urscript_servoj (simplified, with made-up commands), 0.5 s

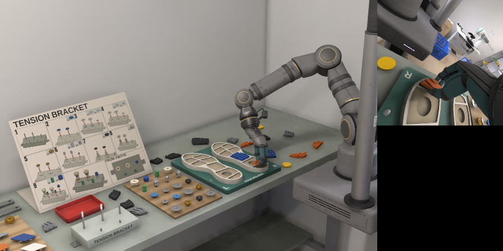R joints 27 46 71 108 -10 73 -111, 298 210 52, 0 -1 -100, -94 34 -1, 17, tips 13 23 105, 18 54 105, 4 52 105. Torso joints 512. Base. Camera -846 1410 844, 73 -57 -37, -63 -78 -4
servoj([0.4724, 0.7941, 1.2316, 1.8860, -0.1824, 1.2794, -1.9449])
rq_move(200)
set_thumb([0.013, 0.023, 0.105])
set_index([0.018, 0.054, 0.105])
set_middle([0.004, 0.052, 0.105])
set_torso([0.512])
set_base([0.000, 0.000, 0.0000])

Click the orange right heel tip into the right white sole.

servoj([0.4490, 0.8283, 1.2137, 1.8736, -0.2021, 1.2924, -1.9763])
rq_move(247)
set_thumb([0.014, 0.034, 0.102])
set_index([0.018, 0.047, 0.103])
set_middle([0.004, 0.050, 0.104])
set_base([0.000, 0.000, -0.0001])
